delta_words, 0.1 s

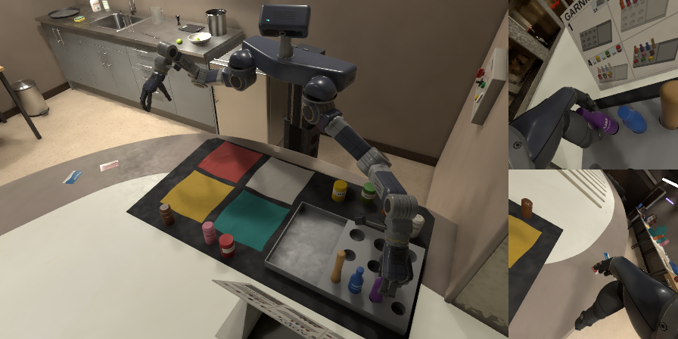R -465 729 1271, 0 100 0, -69 0 -72, 96, tips 15 -12 123, 21 106 124, 4 106 125, -13 107 122, -28 104 102. L 333 867 454, 0 100 0, 16 0 99, 30, tips 15 -22 124, 24 -68 126, 6 -67 125, -10 -42 56, -22 -42 51. Base. Camera 989, -3 67 74, 100 4 0

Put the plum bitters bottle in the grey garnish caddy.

R right 0 L right 1 down 5 close 15t503479495i498513496m500509496r500499499l501500500 B500500500
